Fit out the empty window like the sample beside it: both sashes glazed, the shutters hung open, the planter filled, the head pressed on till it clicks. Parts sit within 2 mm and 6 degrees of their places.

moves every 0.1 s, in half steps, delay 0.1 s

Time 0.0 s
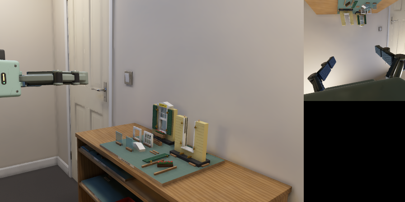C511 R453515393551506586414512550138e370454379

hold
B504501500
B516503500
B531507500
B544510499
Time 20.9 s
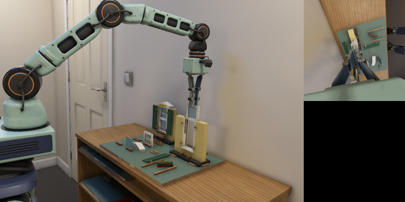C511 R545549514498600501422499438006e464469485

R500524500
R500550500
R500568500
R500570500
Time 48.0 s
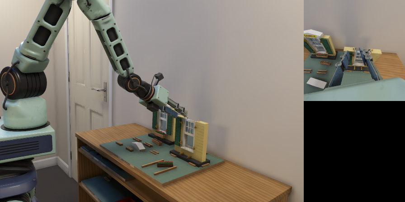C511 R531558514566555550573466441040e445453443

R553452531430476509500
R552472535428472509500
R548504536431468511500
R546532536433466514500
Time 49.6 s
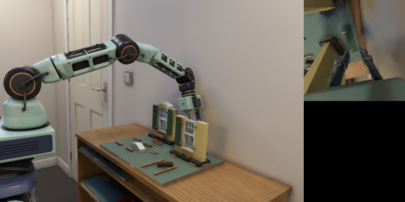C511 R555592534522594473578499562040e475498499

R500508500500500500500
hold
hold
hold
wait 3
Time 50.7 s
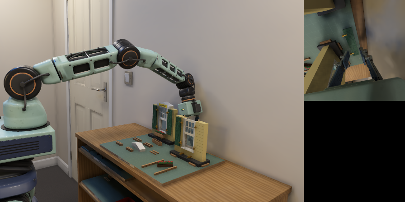C511 R555598534521594473578500562040e476502500

R500526498
R500514500
R500506500
hold
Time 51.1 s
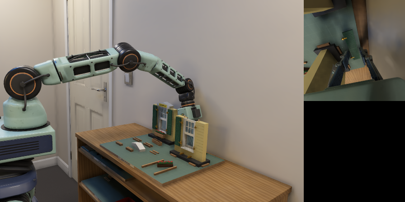C511 R554603534521594473578500563040e477505500

R500500500500500500483
hold
hold
hold
hold
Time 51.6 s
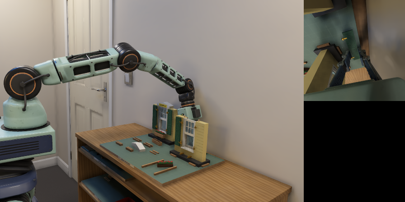C511 R554603534521594473578500563029e477505500

hold
R500500500500500500493
R500500500500500500504
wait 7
R500476500505502495500e502472481
R502448500512506489500e496438466
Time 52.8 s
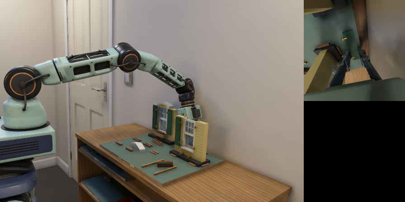C511 R554602534522594474578499563029e477503499

R505414495524514480500e478394452
R503394489532522472500e459368442
R501376477536528469500e442362438
R496378468538532468500e429376443
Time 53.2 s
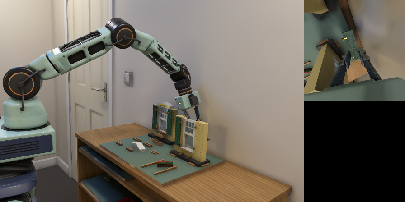C511 R555583532536592488583474550029e472484491

R490382459540534470500
R480390451544536471500
R473402441551538473500
R466420436555538479500
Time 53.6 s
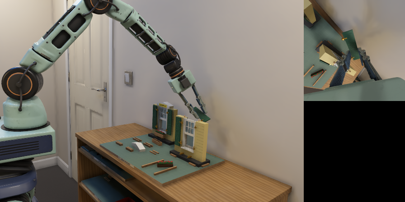C511 R552556521559581506580441508029e448453477

R470452445546530487500
R478482460535520492500
R483500471530514495500
R481500474528514495500
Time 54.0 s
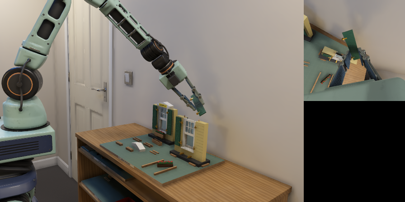C511 R547549511567572517574437478029e436446474

R476504467534516496500
R470526454550522496500
R475550438565526495500
R483576438569522498500
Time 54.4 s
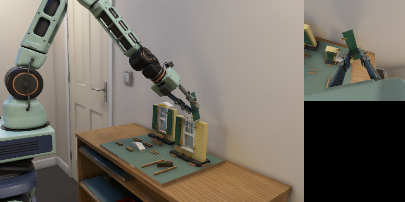C511 R541553503573562529567447448029e430444480

R491592453568516500500
R497588472558510502500
R502576483548506505500
R506558490538504503500
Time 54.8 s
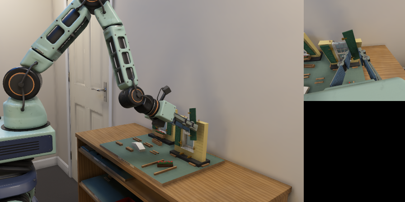C511 R539571494577545546559478422029e453457478

R507546496532504503500
R508532500525502502500
R509522504519502502500
R510512506511502502500
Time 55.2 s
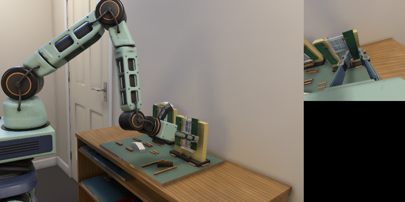C511 R541581493577535553557499418029e469473472

R508504508
hold
hold
R500500500
hold
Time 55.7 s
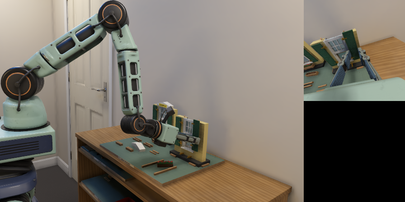C511 R542582494577534553557500418029e470474473

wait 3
R502500500
R506500501
R509500502
R509500504
R509502504
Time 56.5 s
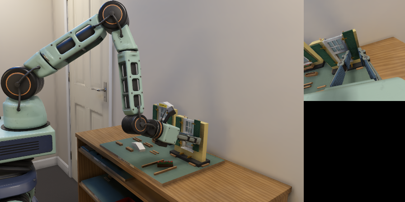C511 R543582494577534553557500418029e470474473

R507502504
R505504505
R503506503
R502508501
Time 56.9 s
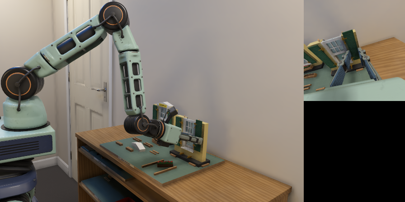C511 R545582495577534553557500418029e471475473

R500510500
R500512500
R500510500
R500508500
